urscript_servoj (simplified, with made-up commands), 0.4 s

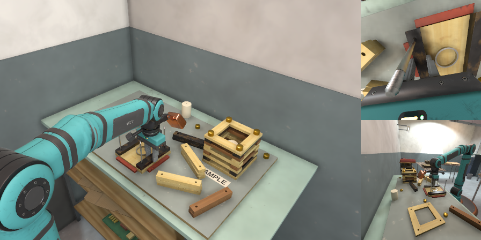R joints -25 -5 115 0 70 20, 539 224 48, 0 0 -100, -10 100 0, 28. Base. Camera 43 -439 789, 58 59 -57, 73 -69 2
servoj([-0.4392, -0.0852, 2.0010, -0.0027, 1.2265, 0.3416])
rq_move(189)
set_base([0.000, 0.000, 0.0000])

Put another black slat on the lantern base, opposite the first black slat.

servoj([-0.4391, -0.0841, 2.0032, -0.0029, 1.2225, 0.3416])
rq_move(159)
